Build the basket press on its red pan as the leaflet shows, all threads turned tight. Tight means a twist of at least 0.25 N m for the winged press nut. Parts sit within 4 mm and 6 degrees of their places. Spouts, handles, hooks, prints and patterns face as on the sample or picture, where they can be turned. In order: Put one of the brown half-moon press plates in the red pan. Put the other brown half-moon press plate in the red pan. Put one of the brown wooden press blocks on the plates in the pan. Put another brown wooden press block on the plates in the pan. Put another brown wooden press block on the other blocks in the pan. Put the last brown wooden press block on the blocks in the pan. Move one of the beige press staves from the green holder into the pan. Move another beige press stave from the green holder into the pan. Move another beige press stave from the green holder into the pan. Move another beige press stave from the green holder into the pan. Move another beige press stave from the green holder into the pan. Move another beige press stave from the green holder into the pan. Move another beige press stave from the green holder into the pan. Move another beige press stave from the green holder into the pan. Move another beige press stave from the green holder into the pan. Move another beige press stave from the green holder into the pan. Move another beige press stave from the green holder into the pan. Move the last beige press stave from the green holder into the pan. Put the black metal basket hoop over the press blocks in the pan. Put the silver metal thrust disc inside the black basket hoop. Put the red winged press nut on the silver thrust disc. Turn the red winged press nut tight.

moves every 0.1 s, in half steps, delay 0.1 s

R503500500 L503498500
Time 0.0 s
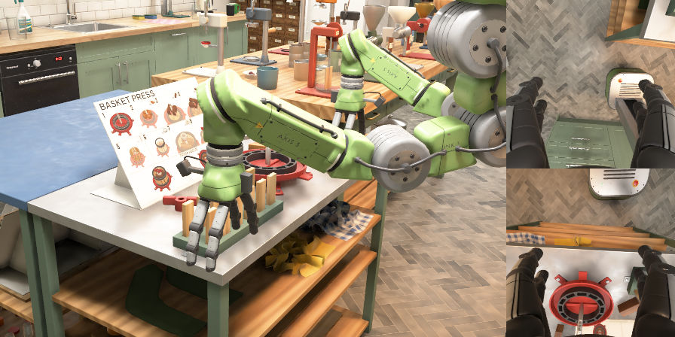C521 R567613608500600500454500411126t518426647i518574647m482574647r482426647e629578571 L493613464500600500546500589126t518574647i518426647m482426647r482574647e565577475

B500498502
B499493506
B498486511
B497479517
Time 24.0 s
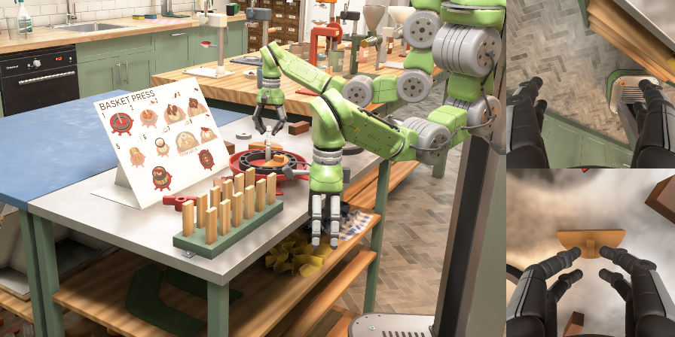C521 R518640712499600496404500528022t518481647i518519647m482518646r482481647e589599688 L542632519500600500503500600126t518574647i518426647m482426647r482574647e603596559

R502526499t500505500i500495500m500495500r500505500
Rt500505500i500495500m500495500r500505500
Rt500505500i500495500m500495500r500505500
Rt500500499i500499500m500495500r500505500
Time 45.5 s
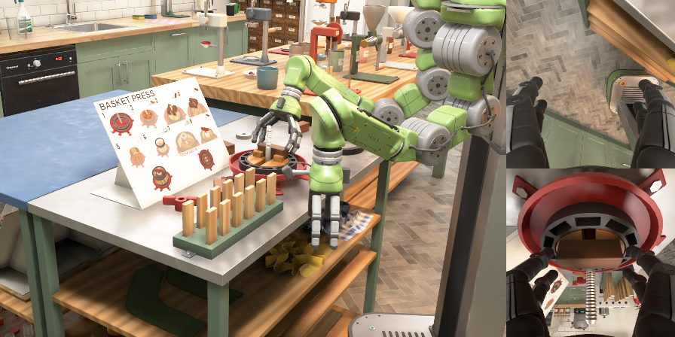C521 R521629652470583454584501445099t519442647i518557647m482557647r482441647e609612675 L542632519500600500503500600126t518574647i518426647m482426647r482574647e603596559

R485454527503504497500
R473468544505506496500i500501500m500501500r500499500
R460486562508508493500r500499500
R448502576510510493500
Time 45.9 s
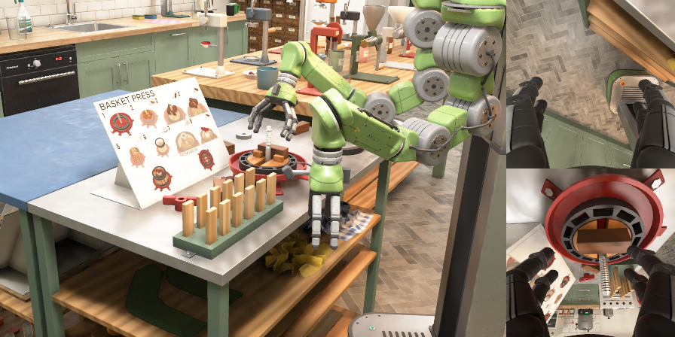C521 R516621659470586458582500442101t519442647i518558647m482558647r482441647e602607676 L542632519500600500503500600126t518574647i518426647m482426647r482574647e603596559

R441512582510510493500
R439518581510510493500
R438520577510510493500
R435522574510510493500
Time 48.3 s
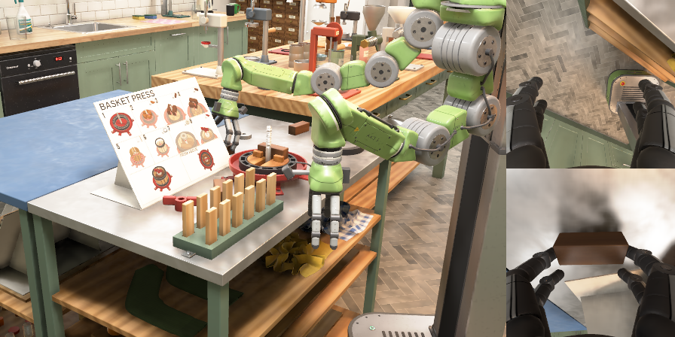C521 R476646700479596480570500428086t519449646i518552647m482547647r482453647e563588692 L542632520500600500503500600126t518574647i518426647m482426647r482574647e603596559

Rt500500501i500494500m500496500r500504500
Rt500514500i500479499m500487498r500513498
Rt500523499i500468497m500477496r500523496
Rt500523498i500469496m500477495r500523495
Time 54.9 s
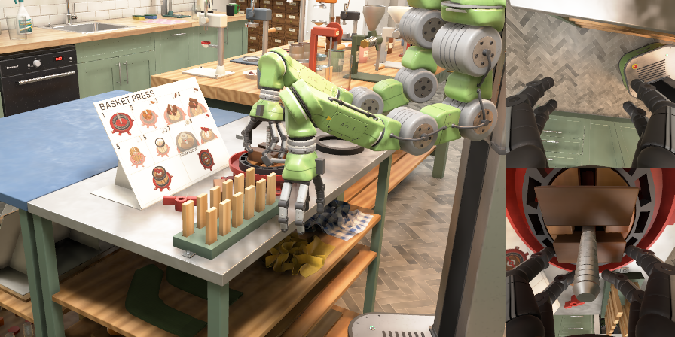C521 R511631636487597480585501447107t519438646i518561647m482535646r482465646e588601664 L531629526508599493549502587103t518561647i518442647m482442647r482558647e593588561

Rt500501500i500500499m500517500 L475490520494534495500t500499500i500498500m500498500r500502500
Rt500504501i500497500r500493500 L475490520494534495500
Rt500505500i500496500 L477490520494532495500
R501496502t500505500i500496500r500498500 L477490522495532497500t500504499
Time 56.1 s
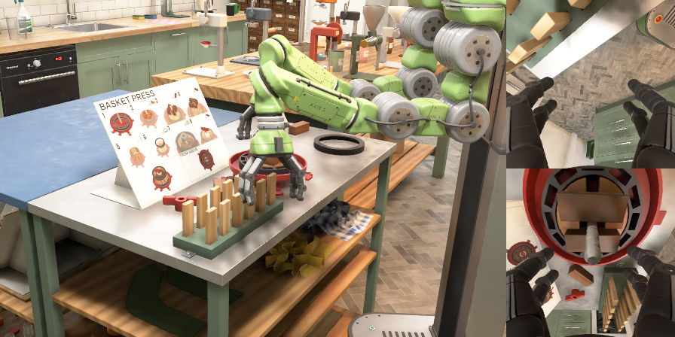C521 R511621639489598481588501452100t518442647i518558647m482558647r482442647e586593665 L515623539504596474595504530102t518559647i518441647m482441647r482559647e586583568

R509502550511476497500 L487488527493532498500
R507506550511476497500t500499500i500501500m500501500r500499499 L488488529493532498500
R505510551511476497500 L488488529494532500500
R503510551511476497500r500499500 L488490531492532500500e502514514
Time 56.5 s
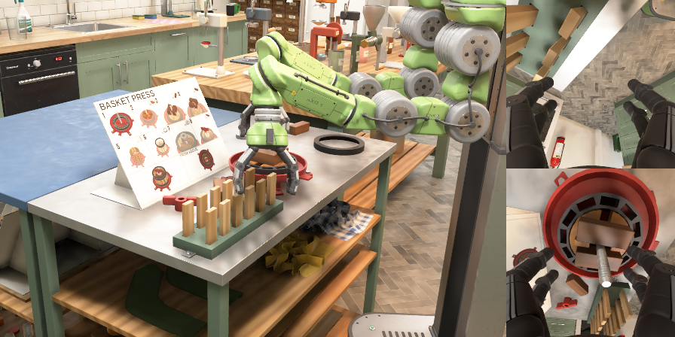C521 R512622649494599487594501466100t518442647i518558647m482558647r482442647e587590667 L512621544499595469600504509102t518559647i518441647m482441647r482559647e586582571

R502508554512476498500m500501500 L488490531492532500500e502520514
R501508552512476498500 L489490533494534500500
R501508552512478498500 L491492532494534500500
R503510551512478498500 L491494532492532502500
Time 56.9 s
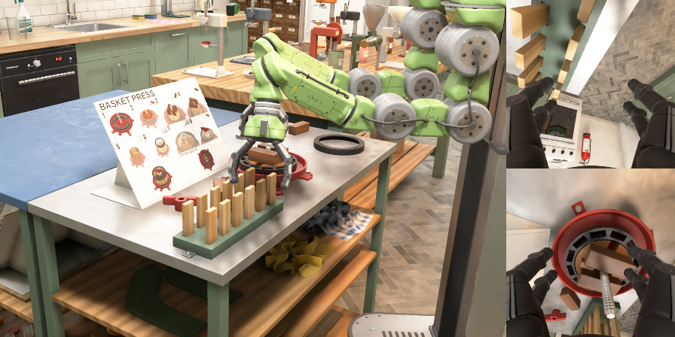C521 R512625662498600495599501486102t518441647i518559647m482559647r482441647e587587670 L508618551490593465598503480102t518559647i518441647m482441647r482559647e588585574

R504508553513476500500 L491494532492532502500
R505508553513476500500 L491494532494534502500
R505508553511476501500e510484512 L491494532494534502500e503520510
R504508553511476501500 L490496530492532502500e505522509
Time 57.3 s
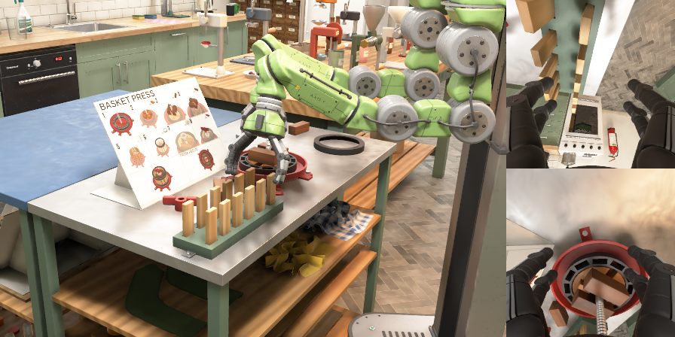C521 R513627673498600504600502504102t518441647i518559647m482559647r482441647e589585673 L505617558480591464590503457102t518559647i518441647m482441647r482559647e590588577

R505506553513478502500 L491496532493532504500e509514508
R505506553513478502500 L491496532495532504500
R507506552511476503500 L491494532495534504500
R507506552511476503500 L491494532495534504500
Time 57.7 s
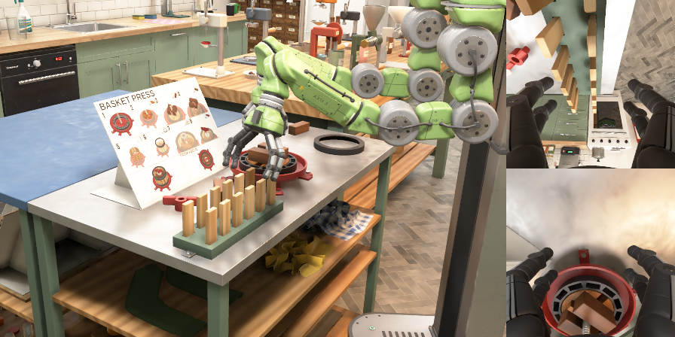C521 R513628684496599511598502519102t518441647i518559647m482559647r482441647e591585674 L503617564471589465579502439102t518559647i518441647m482441647r482559647e592590578

R507506552513476502500e511520509 L491496532493532504500e505504503
R507504552512476505500 L490496530493532506500
R508504554512478505500 L490496530495534506500
R508504554512478505500 L492496530495532506500
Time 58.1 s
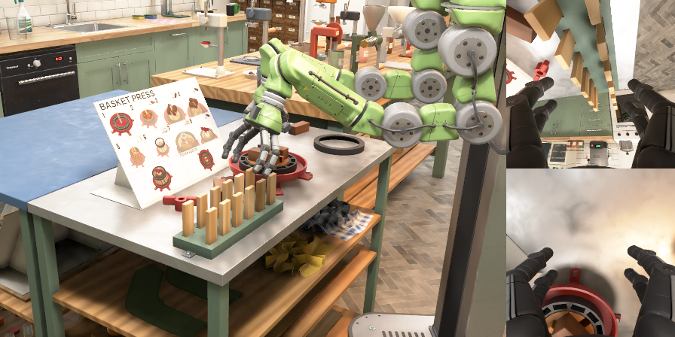C521 R514630697490598519592502539102t518441647i518559647m482559647r482441647e595589677 L500616572458586470559500419102t518559647i518441647m482441647r482559647e596593579

R507506552512476505500 L494496527497528505500
R507506552512476505500 L494498523497524505500
R509506552510478505500 L497498511499514502500
R510504553511478507500
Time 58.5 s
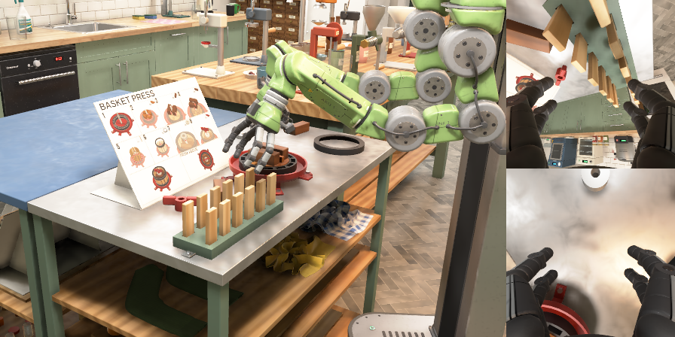C521 R515631709483596524584501554102t518441647i518559647m482559647r482441647e600592679 L498615578451584477542500409102t518559647i518441647m482441647r482559647e598595579

R508504554511476507500 L502498499
R507504552511476507500
R508506554509476508500
R510504553509476510500
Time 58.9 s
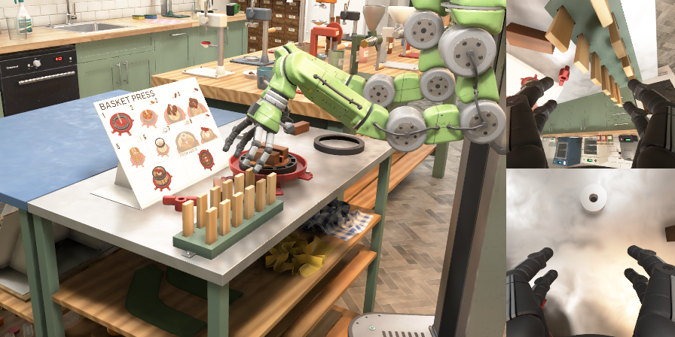C521 R517632720474593527573501568102t518441647i518559647m482559647r482441647e604595681 L498615578451584478541500409102t518559647i518441647m482441647r482559647e598594579

R510504553509478510500
R510504553509478510500
R508506554507476510500
R507506552507476510500
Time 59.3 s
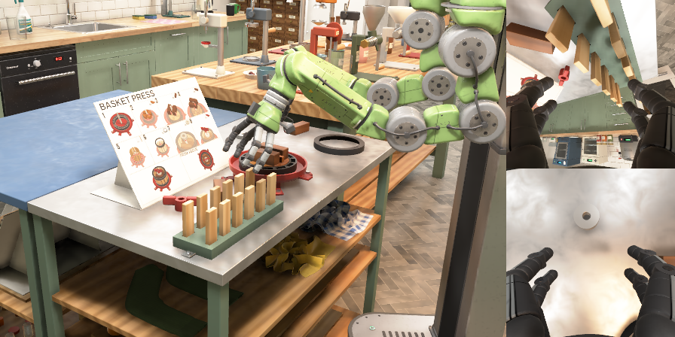C521 R518633731464589527562501579102t518441647i518559647m482559647r482441647e608597683 L498615578451584478541500409102t518559647i518441647m482441647r482559647e598594579

R509504552507478510500
R508504548507480508500
R507502538506484507500
R506500525504488505500
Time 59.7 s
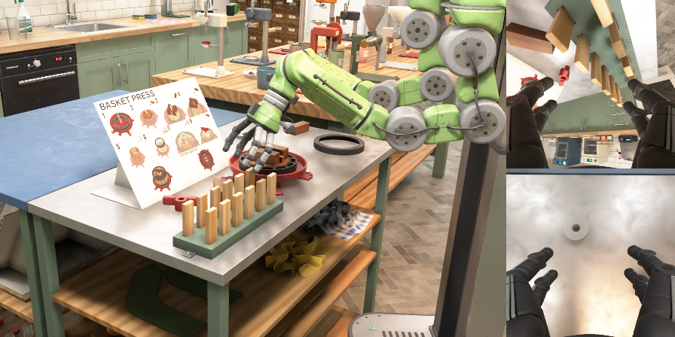C521 R519635743453585524546500589102t518441647i518559647m482559647r482441647e610600686 L498615578451584478541500409102t518559647i518441647m482441647r482559647e598594579

R503498511
hold
hold
hold
hold
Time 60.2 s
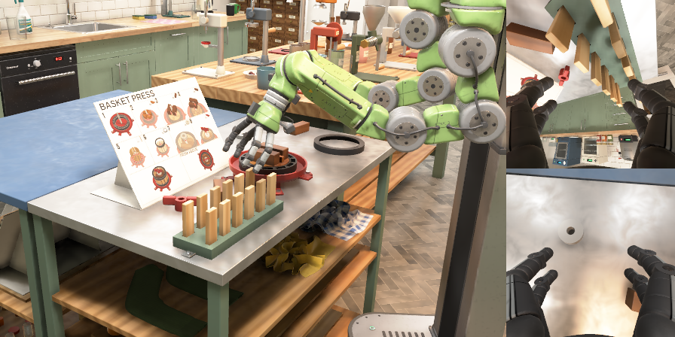C521 R519635745451584523543500591102t518441647i518559647m482559647r482441647e611600686 L498615578451584478541500409102t518559647i518441647m482441647r482559647e598594579

R501500496
L503498497
hold
R501498498
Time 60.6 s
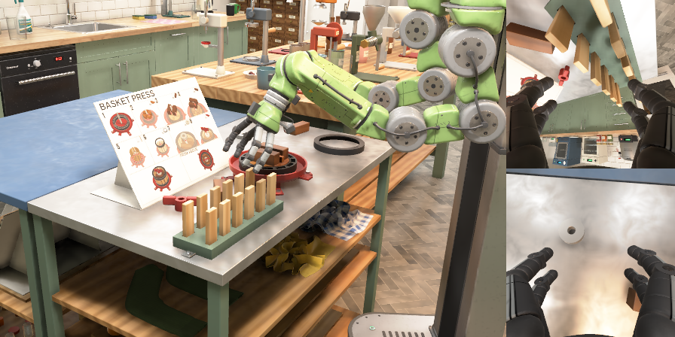C521 R519635745451584523543500590102t518441647i518559647m482559647r482441647e611600686 L498615578451584478541500409102t518559647i518441647m482441647r482559647e598594579

L502498499
hold
B501502492
B503507477
B506513458
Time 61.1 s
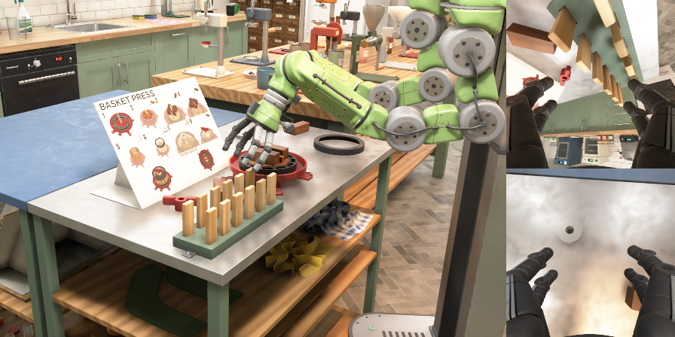C521 R522635748452584524545500589102t518441647i518559647m482559647r482441647e612600686 L496615582450584479539500408102t518559647i518441647m482441647r482559647e596594580

B508517445
B509518439
B508518441
B507515449
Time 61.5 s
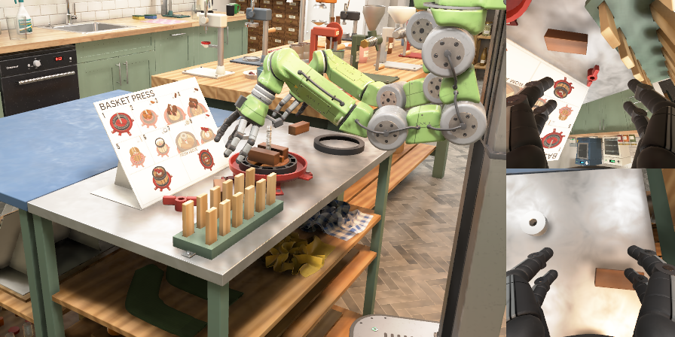C521 R538635758456584532558500581102t518441647i518559647m482559647r482441647e617600685 L488615598447584487524500403102t518559647i518441647m482441647r482559647e588594581

B505511464
B502505482
hold
hold
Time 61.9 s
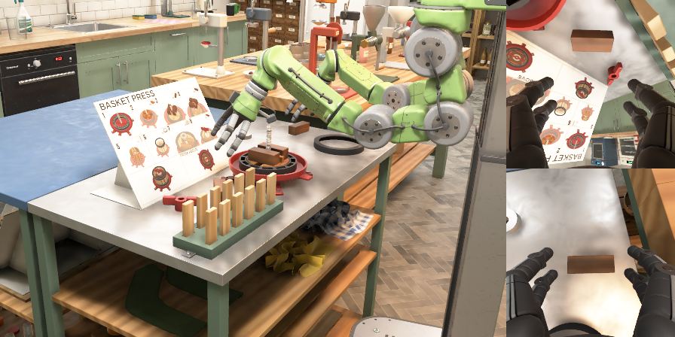C521 R549635763459584535565500576102t518441647i518559647m482559647r482441647e622600683 L484615608447584492515500401102t518559647i518441647m482441647r482559647e581594583

hold
hold
hold
hold
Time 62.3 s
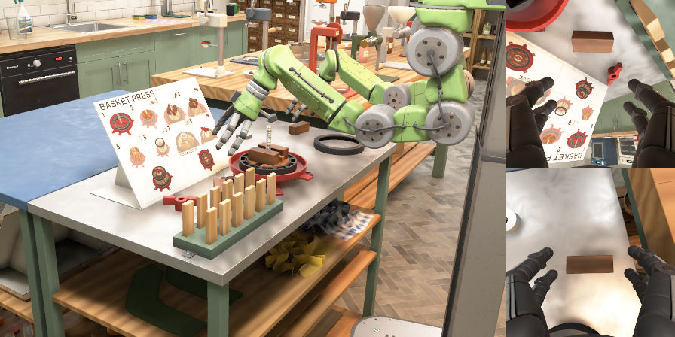C521 R549635764459584535565500576102t518441647i518559647m482559647r482441647e622600683 L485615609446584491516500401102t518559647i518441647m482441647r482559647e581594583

hold
hold
L502520499
L499544498
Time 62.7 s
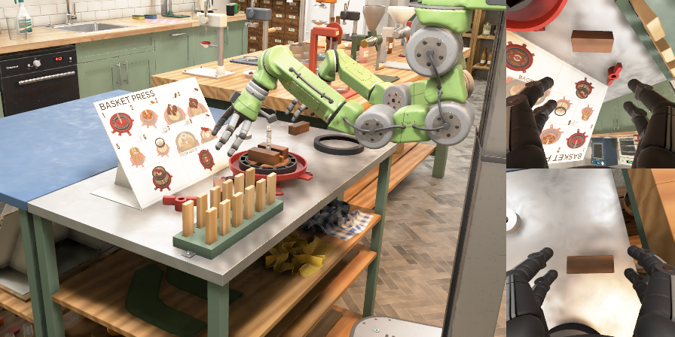C521 R549635764459584535565500576102t518441647i518559647m482559647r482441647e622600683 L484615609446584492516500401102t518559647i518441647m482441647r482559647e581594583

L498570497
L498582497
L501574494
L504552495
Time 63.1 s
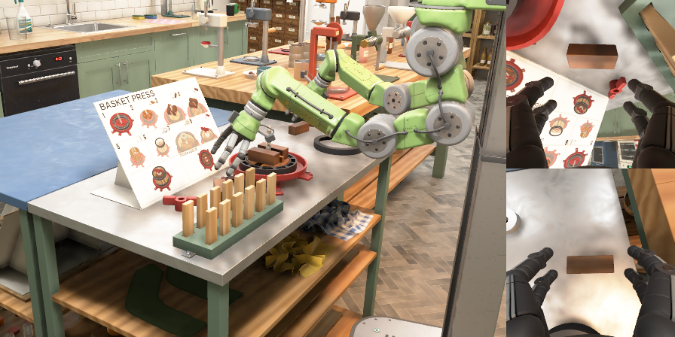C521 R549635764459584535565500576102t518441647i518559647m482559647r482441647e622600683 L484631608447584491516500401102t518559647i518441647m482441647r482559647e583600582

L505526497
L503508498
hold
hold
L496514498
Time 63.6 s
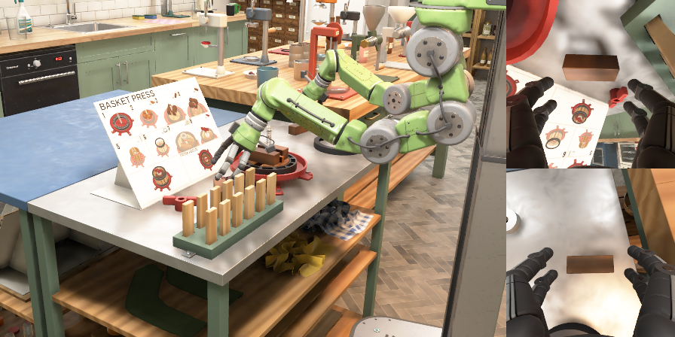C521 R549635764459584535565500576102t518441647i518559647m482559647r482441647e622600683 L484636608446584492516500401102t518559647i518441647m482441647r482559647e585603581

L492528495
L498534497
L506536498t500496500i500502500m500502500r500498500
L509540499t500493500i500505500m500505500r500495500
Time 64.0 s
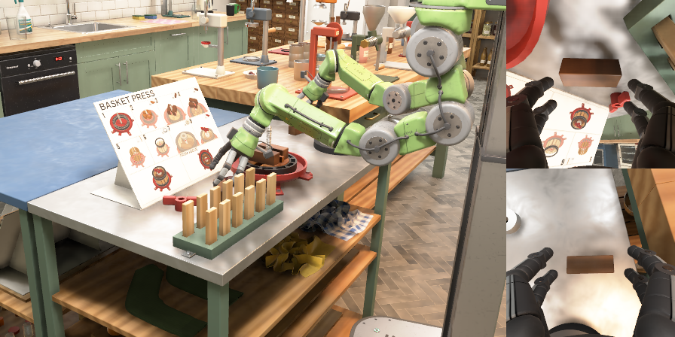C521 R549635764459584535565500576102t518441647i518559647m482559647r482441647e622600683 L483641608447584491516500401102t518559647i518441647m482441647r482559647e585605581

L506540498t500494500
L502524499t500497500i500505500m500505500r500495500
Li500505500m500505500r500495500
Li500505500m500505500r500495500
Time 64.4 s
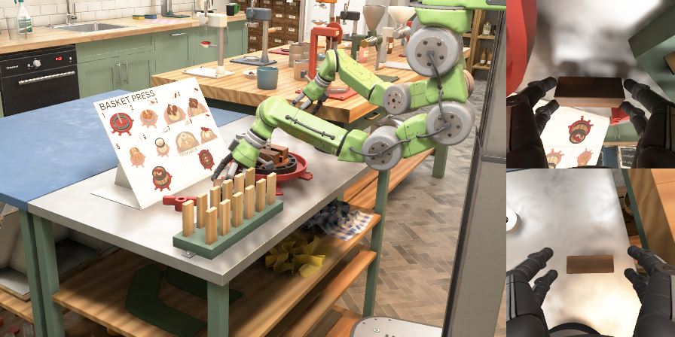C521 R549635764459584535565500576102t518441647i518559647m482559647r482441647e622600683 L484648608446584491516500401091t518553647i518446647m482446647r482554647e587608580

Lt500498500i500505500m500505500r500495500
Lt500497500i500499500m500499500r500499500
Lt500498500i500505500m500505500r500495500
L502494499t500491500i500516500m500516500r500484500
L504474500t500484500i500528498m500528498r500474498
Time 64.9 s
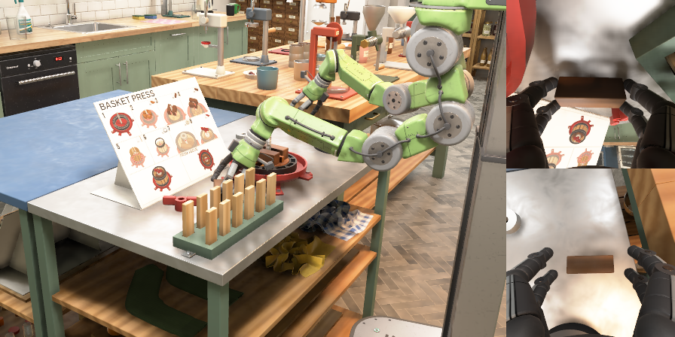C521 R549635764459584535565500576102t518441647i518559647m482559647r482441647e622600683 L484648608446584492516500401087t518552646i518449646m482449646r482551646e587608580

L507450503500502500500t500482499i500529497m500529497r500471497
Re498502501 L518428510500508500500t500482499i500527497e503472501
L532414517501514497500m500527497r500470497
L552418522501520487500
